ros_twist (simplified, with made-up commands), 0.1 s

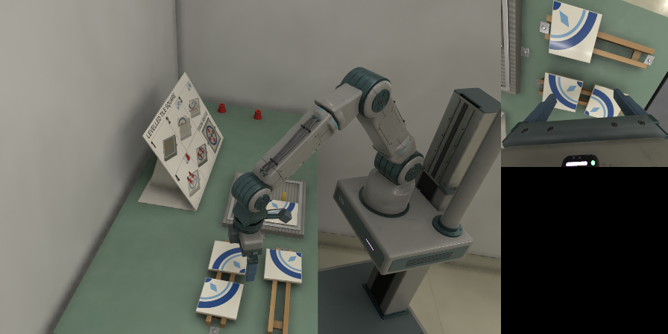R 589 181 104, 0 -1 -100, 4 100 -1, 110. Base. Camera 809 797 915, -26 -74 -62, -96 27 7

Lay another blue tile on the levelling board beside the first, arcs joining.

twist: {linear: {x: 0.143, y: 0.155, z: -0.058}, angular: {x: -0.01, y: -0.02, z: -1.01}}
gripper: {position: 0.110}
cmd_vel: {linear: {x: 0.000, y: 0.000}, angular: {z: 0.00}}
